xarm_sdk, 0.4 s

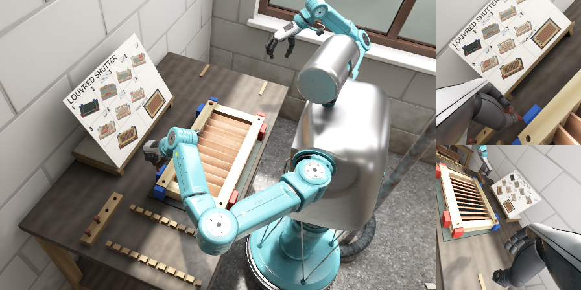R 342 -360 234, 1 0 -100, 87 50 0, 48, tips 15 15 124, 21 78 125, 4 78 125. L 575 257 115, 0 1 -100, -100 8 0, 0, tips 15 -38 124, 16 -58 125, 7 -44 66. Base. Camera 189 851 1040, 19 -62 -76, -93 -37 7
right.set_servo_cartesian([342.1, -360.3, 234.0, 179.8, 0.2, 119.9])
right.set_gripper_position(426)
right.move_thumb(15.2, 15.3, 124.4)
right.move_index(21.3, 78.3, 125.3)
right.move_middle(4.5, 78.4, 125.2)
left.set_servo_cartesian([574.9, 257.4, 114.9, -179.8, 0.4, -94.6])
left.set_gripper_position(0)
left.move_thumb(15.2, -38.4, 124.1)
left.move_index(15.8, -57.9, 125.4)
left.move_middle(6.6, -44.2, 65.7)
base.move(0.0, 0.0, 0.0)

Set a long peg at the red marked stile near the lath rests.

right.set_servo_cartesian([342.0, -360.0, 233.9, 179.8, 0.2, 119.9])
right.move_thumb(15.3, 14.6, 124.4)
right.move_middle(4.5, 78.3, 125.1)
left.set_servo_cartesian([510.8, 145.5, 124.1, -180.0, 0.0, -113.7])
left.move_thumb(16.3, -50.7, 119.7)
left.move_index(17.8, -45.7, 121.3)
left.move_middle(6.6, -45.3, 62.4)
base.move(0.0, -0.1, 0.0)
